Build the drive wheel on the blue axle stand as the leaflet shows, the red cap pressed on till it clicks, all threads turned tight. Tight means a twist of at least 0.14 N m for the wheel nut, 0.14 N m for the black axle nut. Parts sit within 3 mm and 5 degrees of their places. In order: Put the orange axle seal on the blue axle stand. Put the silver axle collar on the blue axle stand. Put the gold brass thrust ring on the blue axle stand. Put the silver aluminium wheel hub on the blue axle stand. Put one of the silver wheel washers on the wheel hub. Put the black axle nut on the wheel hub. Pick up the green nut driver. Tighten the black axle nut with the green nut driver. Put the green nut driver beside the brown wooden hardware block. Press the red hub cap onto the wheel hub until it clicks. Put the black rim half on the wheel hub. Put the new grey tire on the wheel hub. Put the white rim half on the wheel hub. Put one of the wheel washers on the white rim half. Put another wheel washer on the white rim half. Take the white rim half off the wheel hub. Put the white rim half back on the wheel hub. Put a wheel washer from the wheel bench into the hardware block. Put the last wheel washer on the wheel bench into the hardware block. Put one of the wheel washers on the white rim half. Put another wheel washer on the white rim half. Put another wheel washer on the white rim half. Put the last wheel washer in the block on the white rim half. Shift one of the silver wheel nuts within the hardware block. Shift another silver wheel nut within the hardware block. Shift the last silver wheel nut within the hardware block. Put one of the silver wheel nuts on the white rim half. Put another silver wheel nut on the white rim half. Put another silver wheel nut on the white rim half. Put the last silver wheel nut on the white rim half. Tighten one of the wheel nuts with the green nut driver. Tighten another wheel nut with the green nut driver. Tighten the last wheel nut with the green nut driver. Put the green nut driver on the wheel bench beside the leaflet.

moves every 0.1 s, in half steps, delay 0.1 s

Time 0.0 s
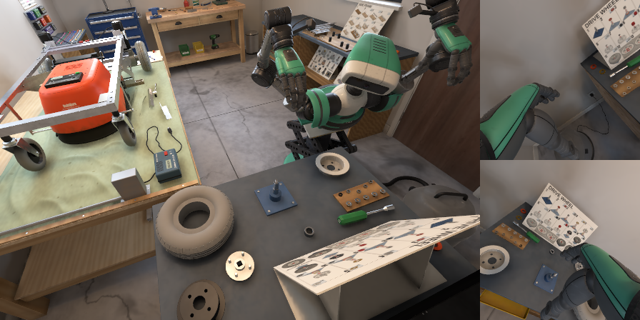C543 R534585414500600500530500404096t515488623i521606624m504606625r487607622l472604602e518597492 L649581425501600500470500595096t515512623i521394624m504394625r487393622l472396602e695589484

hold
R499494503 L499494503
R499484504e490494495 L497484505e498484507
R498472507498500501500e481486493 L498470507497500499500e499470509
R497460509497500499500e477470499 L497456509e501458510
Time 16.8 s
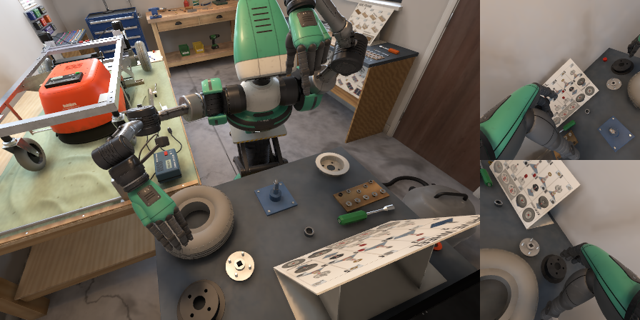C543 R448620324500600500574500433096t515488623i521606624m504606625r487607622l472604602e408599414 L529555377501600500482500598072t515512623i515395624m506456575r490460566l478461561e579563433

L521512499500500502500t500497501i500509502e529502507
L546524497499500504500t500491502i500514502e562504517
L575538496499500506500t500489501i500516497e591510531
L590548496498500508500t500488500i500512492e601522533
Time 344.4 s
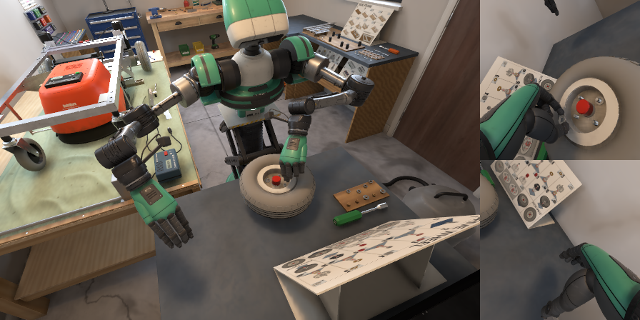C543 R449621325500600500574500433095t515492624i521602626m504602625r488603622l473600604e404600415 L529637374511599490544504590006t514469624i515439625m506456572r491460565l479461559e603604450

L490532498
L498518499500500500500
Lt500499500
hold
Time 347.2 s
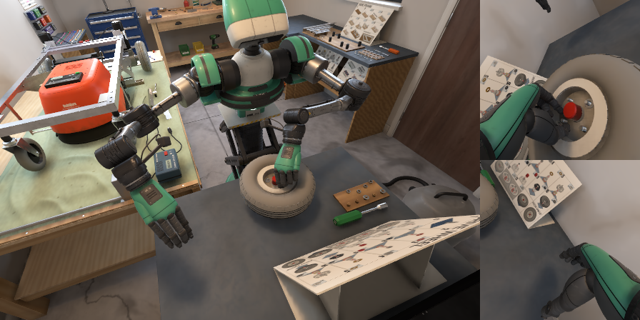C543 R449621325500600500574500433095t515492624i521602626m504602625r488603622l473600604e404600415 L526644374510599490545504589010t515471624i515435626m506456575r491460566l479461560e600608449

L500478500
L500464500
L499456502
L499462502
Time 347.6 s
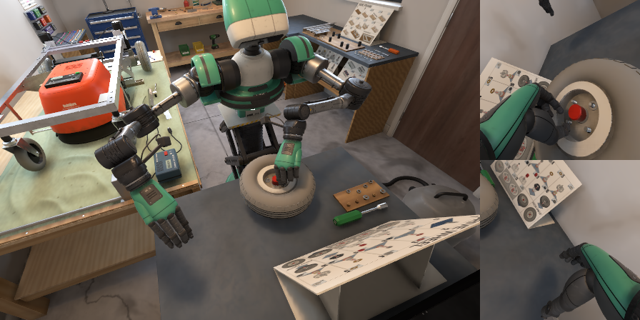C543 R449621325500600500574500433095t515492624i521602626m504602625r488603622l473600604e404600415 L526639373510599490544505589010t515471624i515435626m506456575r491460566l479461560e600606449

L499480502
hold
hold
L519498497502500505500
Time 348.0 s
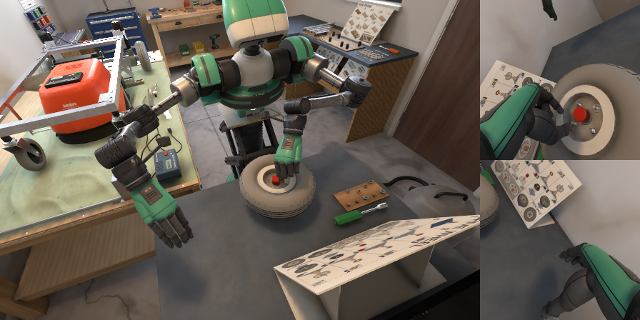C543 R449621325500600500574500433095t515492624i521602626m504602625r488603622l473600604e404600415 L526635374510599490544504589010t515471624i515435626m506456575r491460566l479461560e600604448

L537496496505500509500
L550496496506500511500
L553496495505500513500
L548496495505500513500
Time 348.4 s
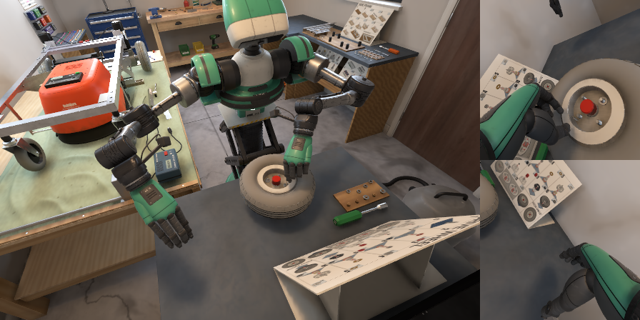C543 R449621325500600500574500433095t515492624i521602626m504602625r488603622l473600604e404600415 L533635373504600493544504590010t515471624i515435626m506456575r491460566l479461560e603605451

L539496495504500511500
L523498497
L509498500
hold
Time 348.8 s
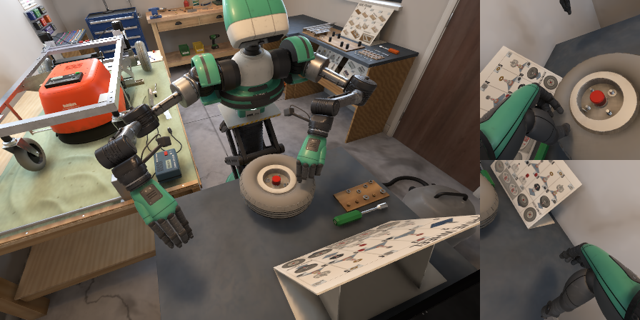C543 R449621325500600500574500433095t515492624i521602626m504602625r488603622l473600604e404600415 L539634372498600496544505590010t515471624i515435626m506456575r491460566l479461560e608606455

hold
L488500501498500490500t500499500i500501500
L476502505495500482500t500491498i501509498m500500499r500500499l500500499
L464502506492500474500t500497500i500503500m499500500r499500500l501500500e479478473
L460502506491498470500t500495499i501505499m500500499
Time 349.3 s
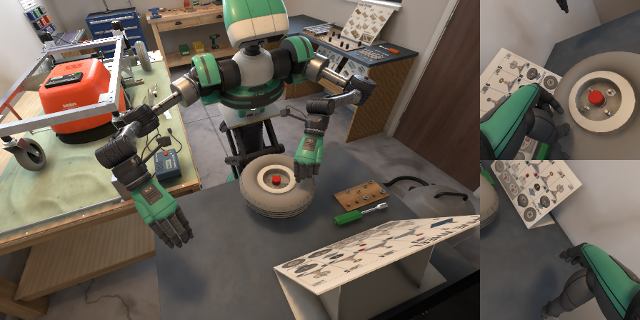C543 R449621325500600500574500433095t515492624i521602626m504602625r488603622l473600604e404600415 L537634372504600494544504590007t515469624i515438625m507456574r491460566l479461560e606605453

L457502507490498467500t501487496i502513495m500500497r500500498l500499498
L459502508490498469500t499500500i500501500m500500501r500500501l499500500
L464502508489500471500t501495499i501505499m500500499r500500499l500500499
L469506506492500474500t500507502i499492502m500500502r500500501l500500501
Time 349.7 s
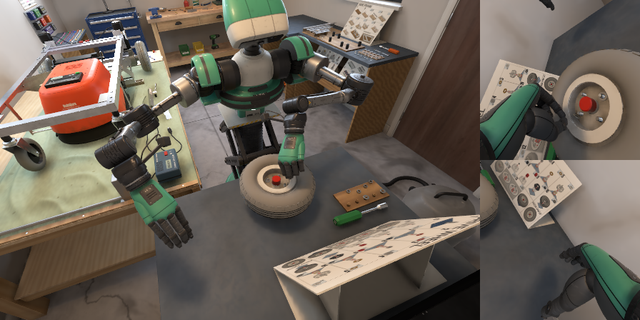C543 R449621325500600500574500433095t515492624i521602626m504602625r488603622l473600604e404600415 L530635373525596486544501590000t516460622i517447623m506456573r490460565l478461558e599601447

L478514506495498482500t500505502i499494502r500500501l501500501
L488520501498498490500
L496524500
L500522500
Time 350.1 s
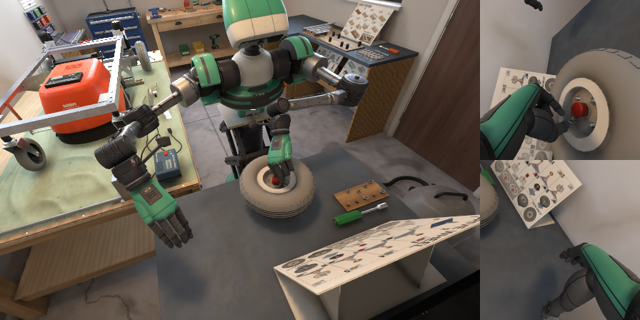C543 R449621325500600500574500433095t515492624i521602626m504602625r488603622l473600604e404600415 L526637374538591482543500590003t515466624i516440626m506456574r490460566l479461560e594600443

L501514503
hold
hold
hold
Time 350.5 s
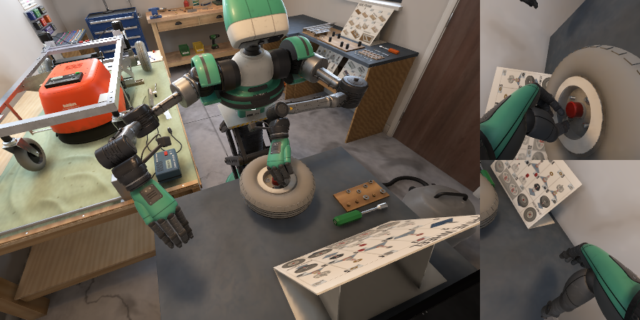C543 R449621325500600500574500433095t515492624i521602626m504602625r488603622l473600604e404600415 L526640375538591482543500590004t515467625i516439626m506456575r490460566l479461560e594601443

L499506497
L499514497
L498520499500502500500
L500518500
L503512499
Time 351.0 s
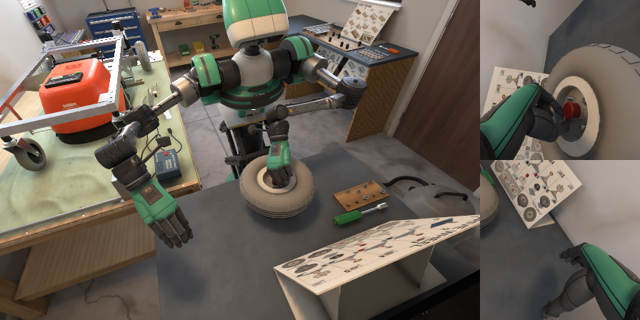C543 R449621325500600500574500433095t515492624i521602626m504602625r488603622l473600604e404600415 L525643374538591482544500590004t515467625i516439626m506456575r490460566l479461560e593603443

L505506498
L505502498
L505500498
L505500498
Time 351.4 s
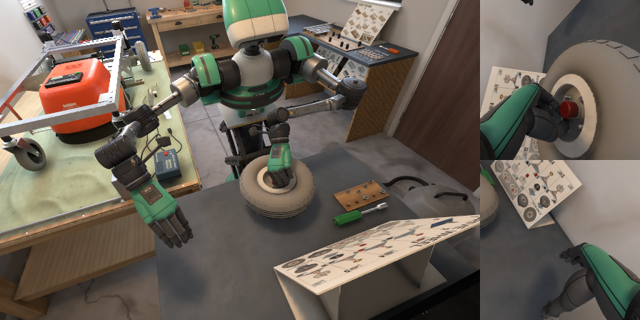C543 R449621325500600500574500433095t515492624i521602626m504602625r488603622l473600604e404600415 L526644374538591482544500590004t515467625i516440626m506456575r490460566l479461560e594603444

L507500499
L505500498
Lt499501500
hold
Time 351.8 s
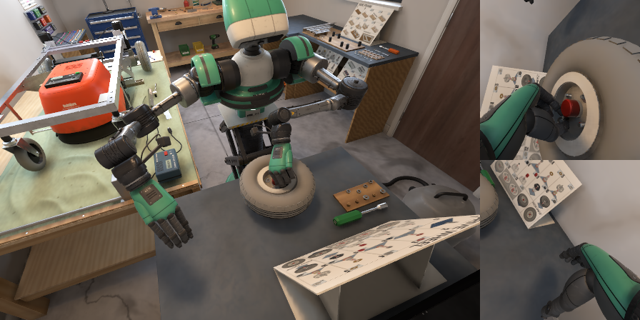C543 R449621325500600500574500433095t515492624i521602626m504602625r488603622l473600604e404600415 L527644373538591482544500590003t515466625i516440626m506456575r490460566l479461560e594603444

hold
hold
Lt500497500i500502500
L502500501t501495499i501505499m500500499r500500499
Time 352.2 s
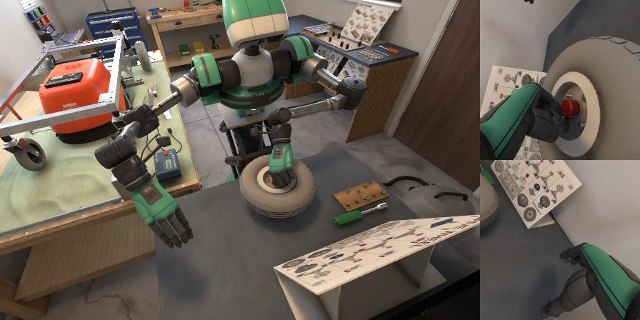C543 R449621325500600500574500433095t515492624i521602626m504602625r488603622l473600604e404600415 L527644373538591482544500590004t515467625i516440626m506456575r490460566l479461560e594603444

L504500502t501489497i502511497m500500497r500500497l500500498
Lt500499500i500501500m499500500r500501500l500500499
Lm500500501r500500501l500500501
L502498501t499503501i499497501l500500501
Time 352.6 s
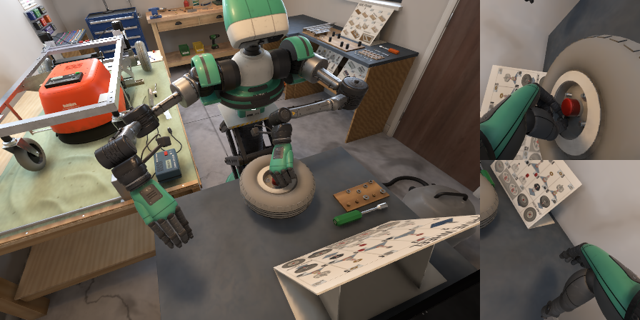C543 R449621325500600500574500433095t515492624i521602626m504602625r488603622l473600604e404600415 L528644373538591482544500590000t515463624i516444625m506456573r490460565l479461559e595603444

hold
Lt500501500
hold
L502500501
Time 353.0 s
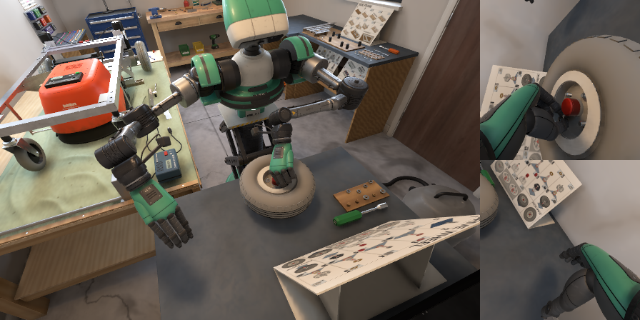C543 R449621325500600500574500433095t515492624i521602626m504602625r488603622l473600604e404600415 L528644373538591482544500590000t515464624i516442626m506456574r490460566l478461559e595603444

Li500500499
L502500501
hold
Li500500501
L503498499t499501501
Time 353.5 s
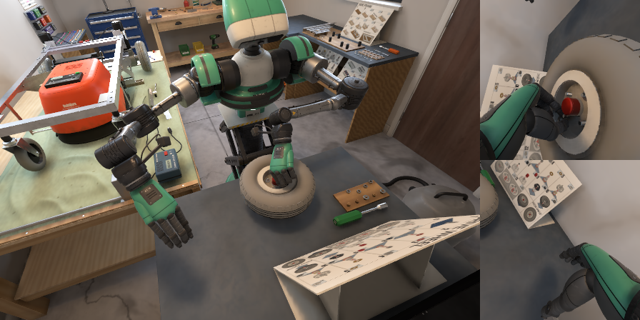C543 R449621325500600500574500433095t515492624i521602626m504602625r488603622l473600604e404600415 L528644373538591482544500590000t516464624i516442625m506456574r490460566l478461559e595603445

hold
L502496501t498502501
L502494501t497502500
L502492501
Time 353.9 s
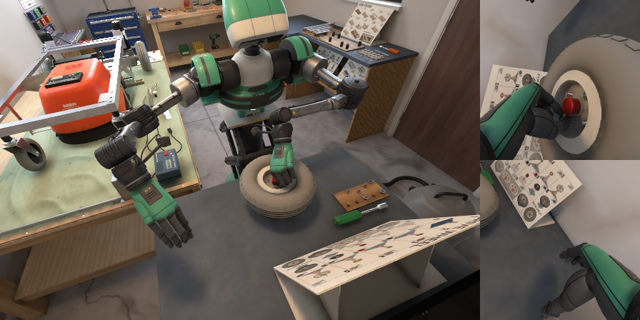C543 R449621325500600500574500433095t515492624i521602626m504602625r488603622l473600604e404600415 L528644373538591482544500590000t516464625i516442626m506456574r490460566l478461559e595603445

L502492501
L502492501
L500494500t496502500
L501494498
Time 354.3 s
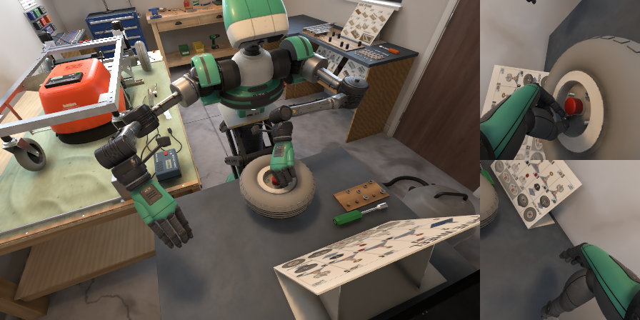C543 R449621325500600500574500433095t515492624i521602626m504602625r488603622l473600604e404600415 L528642373538591482544500590000t516464625i516442626m506456574r490460566l478461559e595603445

hold
Lt496501500
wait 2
L501500503498496499500e500492500
L503500503498492499500
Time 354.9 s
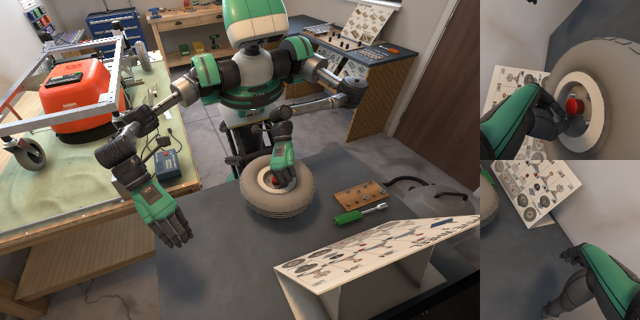C543 R449621325500600500574500433095t515492624i521602626m504602625r488603622l473600604e404600415 L528642373538591482544500590000t516465624i516442626m506456574r490460566l478461559e595602444

L503500503500488500500t496501500
L503502503500486500500
L501500503500484500500
L503500503500484500500t497503500
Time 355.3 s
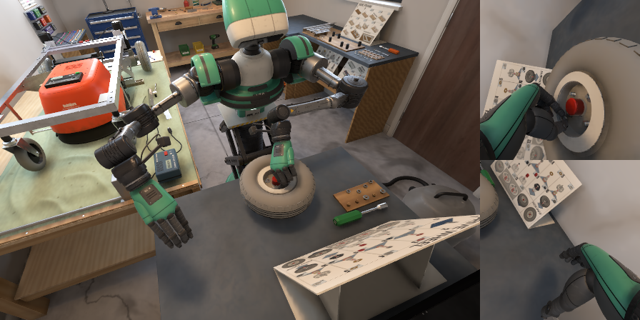C543 R449621325500600500574500433095t515492624i521602626m504602625r488603622l473600604e404600415 L528642374539591484537501593000t515463624i516442626m506456574r490460566l478461559e594602444

L503500503500482500500
L502500505500482500500
L500500504500484500500t498504501
L500500504500484500500
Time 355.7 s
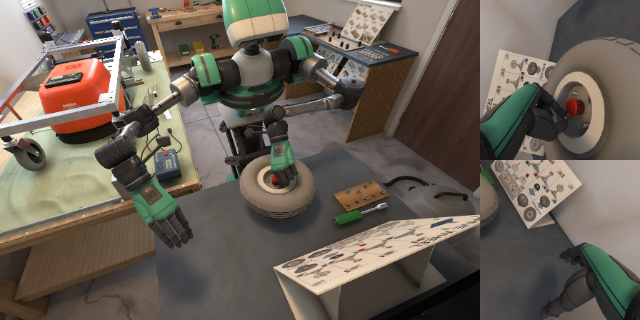C543 R449621325500600500574500433095t515492624i521602626m504602625r488603622l473600604e404600415 L529642374541591489525501597000t514463623i516442626m506456574r490460566l478461559e591602442

L501500503500486500500
L501500503502488501500t499505502
L503500503502490501500
L502500505500490500500
